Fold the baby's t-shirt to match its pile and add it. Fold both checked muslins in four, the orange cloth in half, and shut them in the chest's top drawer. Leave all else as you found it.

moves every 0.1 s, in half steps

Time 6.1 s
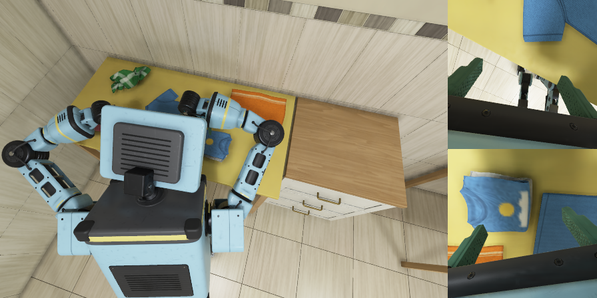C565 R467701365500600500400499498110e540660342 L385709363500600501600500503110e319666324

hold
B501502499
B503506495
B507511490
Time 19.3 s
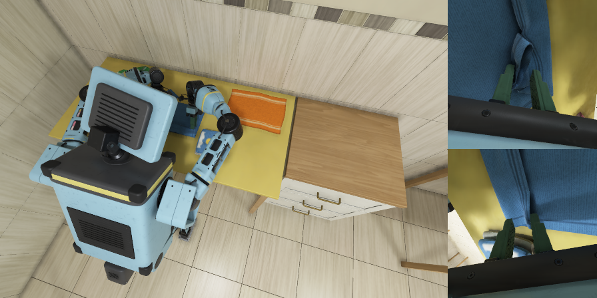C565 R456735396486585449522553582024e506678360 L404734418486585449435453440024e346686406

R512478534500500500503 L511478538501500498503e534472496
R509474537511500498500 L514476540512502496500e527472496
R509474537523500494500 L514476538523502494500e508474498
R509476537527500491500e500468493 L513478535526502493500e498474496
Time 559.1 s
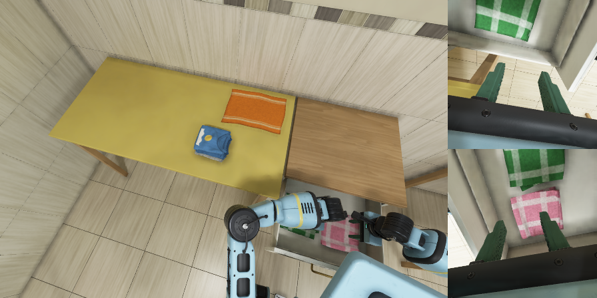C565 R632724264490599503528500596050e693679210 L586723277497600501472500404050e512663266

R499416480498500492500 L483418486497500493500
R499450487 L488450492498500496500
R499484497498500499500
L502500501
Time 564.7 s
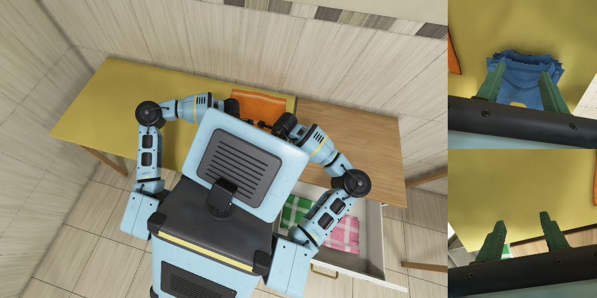C565 R553715354493600502532500595050e611673299 L506714370500600500468500405050e429659361

hold
B500500500
hold
B503500500
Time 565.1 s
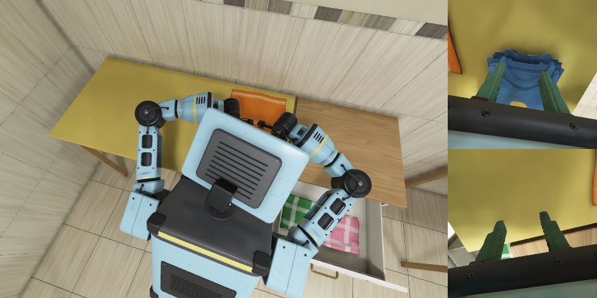C565 R553715354493600503532500595050e611673299 L506714370500600500468500405050e429659362

B505500500
B506500500
B506501499
B506501499
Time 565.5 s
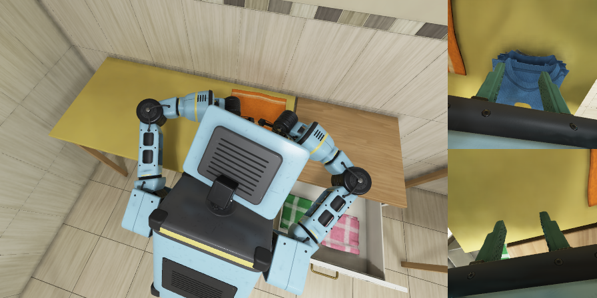C565 R554715356493600503532500595050e611673301 L507714372500600500468500405050e430659364

B507501499
B508501499
B508501499
B508500499
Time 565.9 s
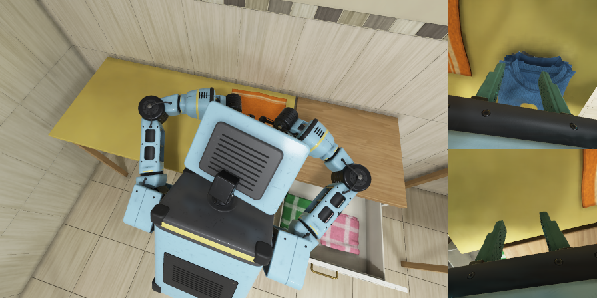C565 R555715360493600503532500595050e612673304 L508714376500600500468500405050e431659367

B509500499
B510501499
B510501499
B510501499
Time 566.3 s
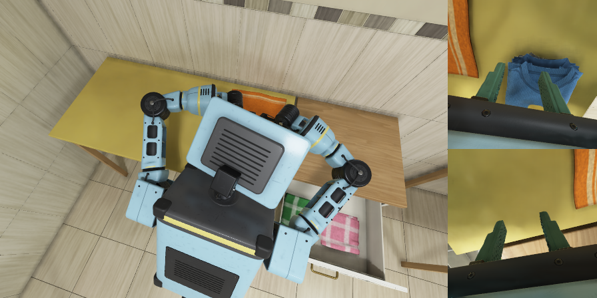C565 R556715364493600503532500595050e614673308 L509714380500600500468500405050e432659372

B511501499
B511501499
B511501499
B510501499
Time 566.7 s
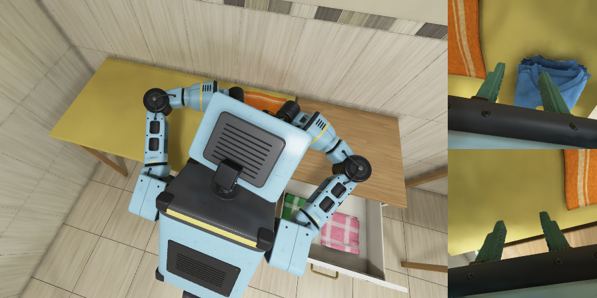C565 R558715368493600503533500595050e615673312 L511714384500600500467500406050e434659376

B510501499
B510501499
B510501499
B509501499
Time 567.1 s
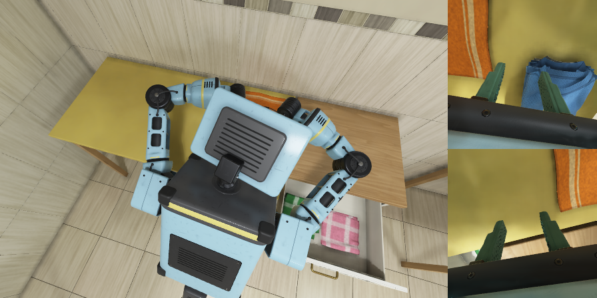C565 R559715372493600503533500594050e616673316 L512714389500600500467500406050e435659381

B509501499
B509501499
B508500499
B507500499
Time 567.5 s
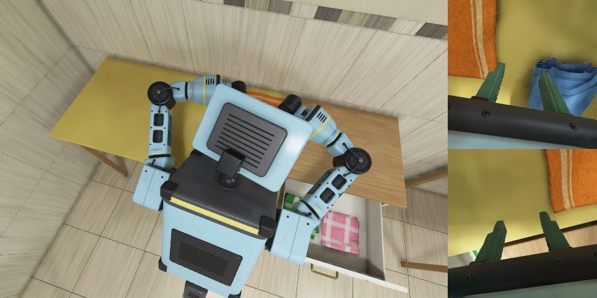C565 R561715375493600503533500594050e617673319 L514714392500600500467500406050e437659385

B506501499
B506501499
B505500499
B504500500
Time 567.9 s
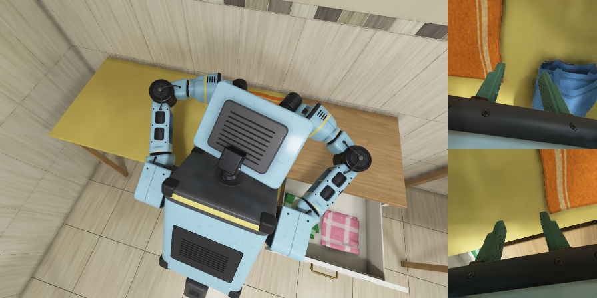C565 R562715378493600503534500594050e618673321 L515714394500600500466500406050e438659387

B503500500
B503500500
hold
hold
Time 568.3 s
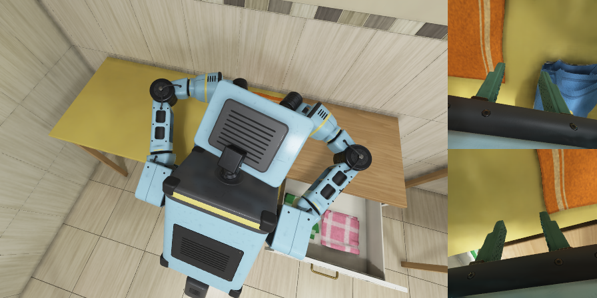C565 R562715378493600503533500594050e618673323 L515714395500600500466500406050e438659389

hold
hold
hold
hold
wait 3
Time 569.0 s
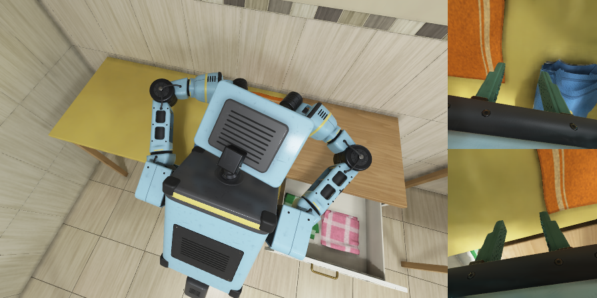C565 R562715378493600503533500594050e618673323 L515714395500600500466500406050e438659388

hold
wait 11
R494500506503512502503 L509500520502512504503
R490500512504524505505 L517500540504524505505
R487500516505528508500 L523502546506528506500
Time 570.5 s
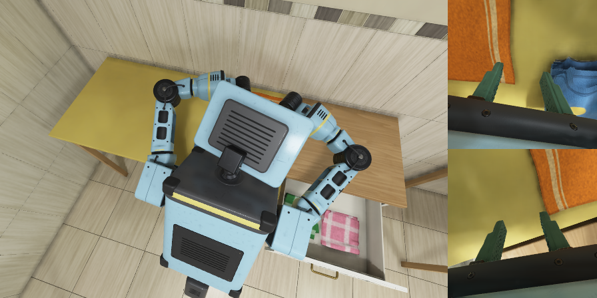C565 R560715380491599505544499590050e618673323 L517714400497600502456501410055e441660389

R487500516506530506507 L520502546506530506500
R486500515506530506500 L519502544506530506500
R484502514506528506510 L521502542506528506505e535502497
R486502515506528506500 L522502543507528504500e538500496
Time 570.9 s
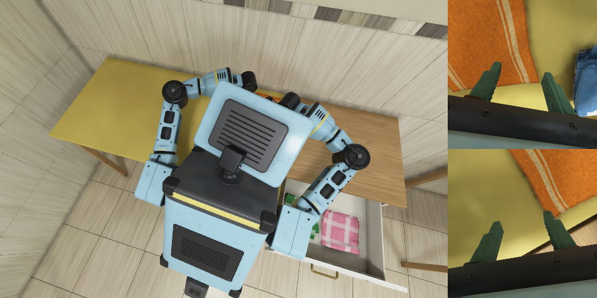C565 R557715383489599512563498578060e618674324 L522714410493600507437501422060e449662389

R486502515506530506500 L522502543507530504500e534502496
R486500515506530506500 L522504540506530506500
R483500515506528506505 L521504537506528506505
R483502515506528506500 L521504537508528505500
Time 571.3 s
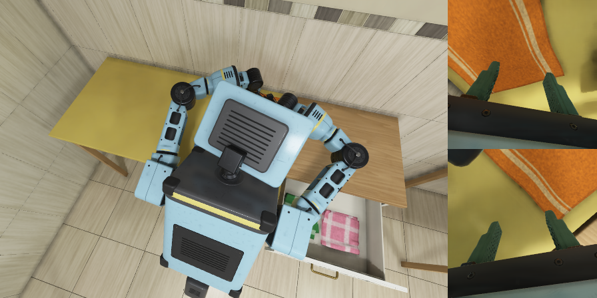C565 R554715386487598518579499561065e617674325 L526715419491599513421501438065e457663388

R484502514506528506500 L521504537508528505500
R486502515507528504500 L524504537507528504500
R483502515508528505503 L523504534508528503503
R482502517511528505500 L524504532511528502500
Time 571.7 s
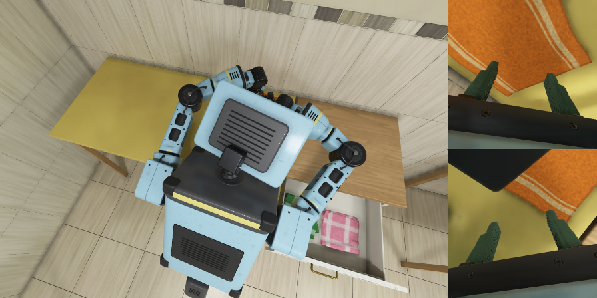C565 R550716390488596526590499543068e615674326 L531716427491597521410501457068e464665387

R480504516512526503500e491492506 L525506531511528502500
R481506514512526500500 L525506528511528502500e520506494
R481506514512528500503 L525508528512528500503e515502495
R479508515513528501500 L526508529512526500500
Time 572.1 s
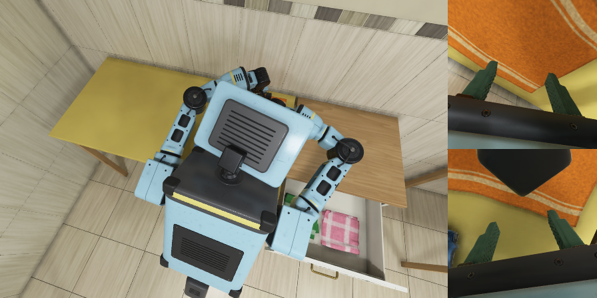C565 R546717393494593537597497523071e612672328 L537717433495595530403502477071e469667385

R480512513513526501500 L527512525510526499500
R481514514513526501500 L527514525510528499500
R479514515513526501503 L526514526510528499503
R480518516512528503500 L528516527511528502500
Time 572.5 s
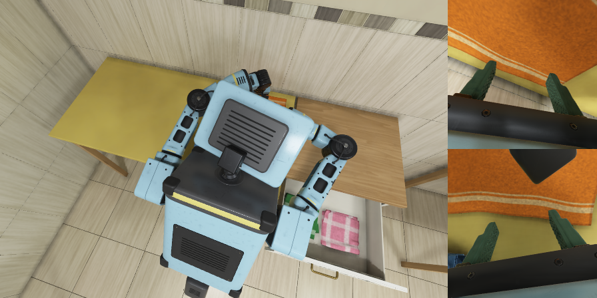C565 R541720396501589546600497502074e608672332 L543720439501593538400502498074e472670385

R482518517512528503500 L526518529511526502500
R484520518513526501500 L526524529510526499500
R485526519512526500500 L526526534510528499500
R489540524510526499500 L525540538510526499500
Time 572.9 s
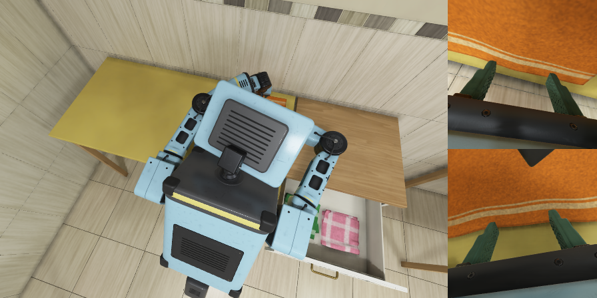C565 R538725401511584552598500481074e602675337 L548725446509590543402500519074e476675384

R491548528508524498500 L524548540508524498500
R495532518506514499500 L515534524506514499500
R498510506 L505510508503504499500
hold
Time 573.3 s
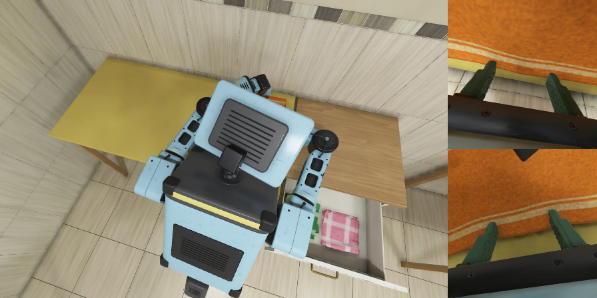C565 R537731404516583554596500472074e597678340 L551731451513588545404500528074e480681383

L500500500
hold
hold
R505516508 L498514506
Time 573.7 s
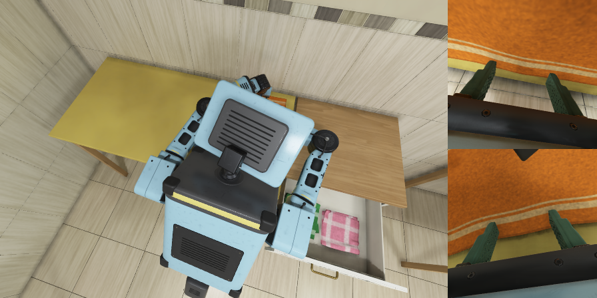C565 R537731404516583554596500473074e597678340 L551731451513588545404500528074e480681383

R507530514 L499528513
R506534516e499512502 L500534514
R506528513 L502528511
R503522507 L503520507
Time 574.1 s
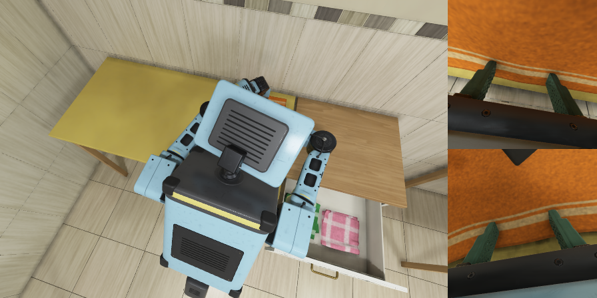C565 R539738407516583554596500473074e597681341 L551738454513588545404500528074e483686381

R501516506 L501516506
R501508503
R501506503 L501514503
hold
hold
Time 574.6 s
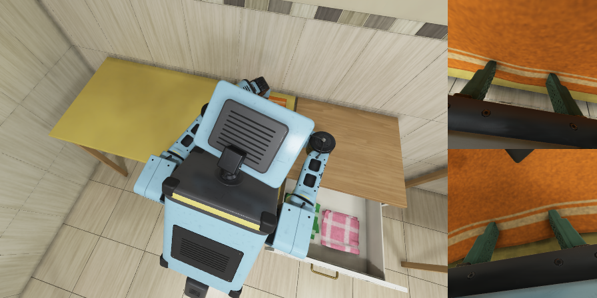C565 R539739407516583554596500473074e596683341 L551738454513588546404500528074e484687380

R502506501499500502494 L501510503498500499494
R502506501499500502490 L501508503498500499490
R502506501498500499490 L501508503500500500490
hold
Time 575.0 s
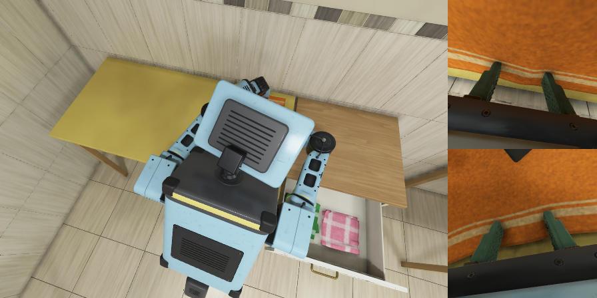C565 R539739407516583554596500473060e597683341 L551738454513588546404500527061e484687381

R500506500500500500497 L502508501498500499497
R500506500499500502490
hold
R502506501498500499509
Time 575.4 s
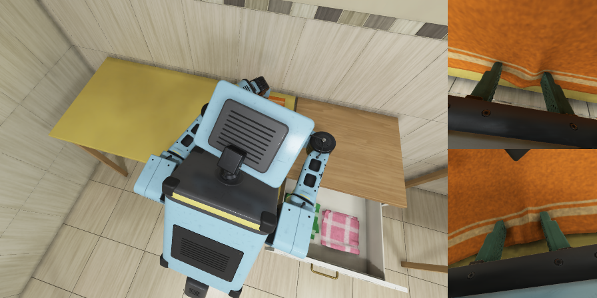C565 R539739407515583554596500473051e597683341 L551738454513588546404500527058e484687380

hold
hold
R500506500 L502508501499500502503
R500506500499500502492 L502508501499500502494
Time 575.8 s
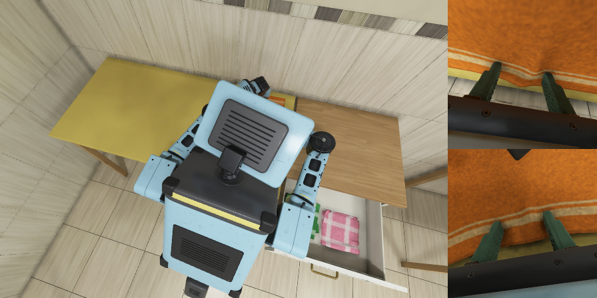C565 R539739407516582554596500473060e597683341 L551738454512588545404499527061e485687380

L500508500
hold
hold
R500506500498500499492 L500508500498500499492
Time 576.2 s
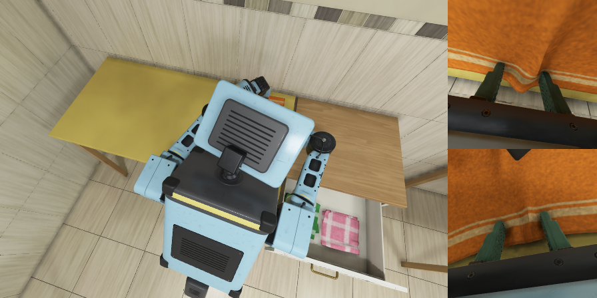C565 R539739407515582554596500473045e597683341 L551738454513588546404500527045e485687380

hold
hold
hold
R500506500499500502492 L499508502500500500490
L499508502500500500490
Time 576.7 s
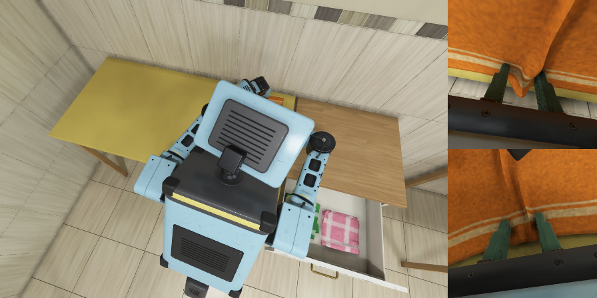C565 R538739407515582554596500473036e597683341 L551738454513588546404500528034e485687380

hold
hold
R500506500498500499492 L499508502497500501493
hold
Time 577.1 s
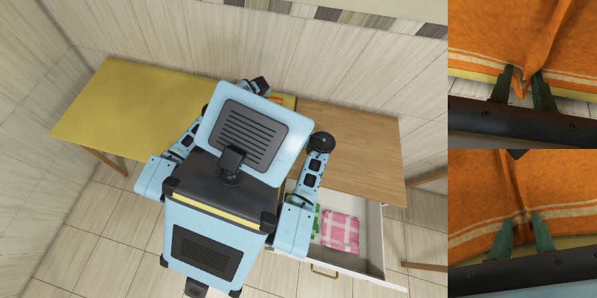C565 R538739407516582554596500473028e597683341 L551738454513588545404500528028e485687380

L500508500500500500500
hold
hold
hold
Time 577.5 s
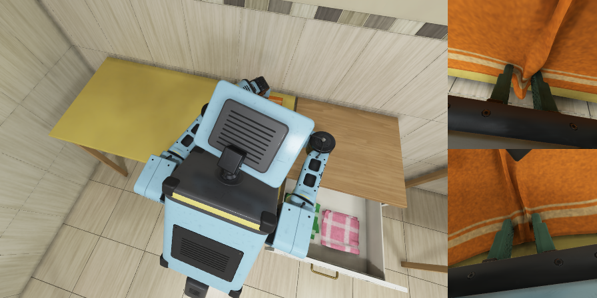C565 R538739407516582554596500473028e596683341 L551738454513588546404500528028e484687380

R500506500499500502493 L500508500497500501493
hold
L500508500500500500500
hold
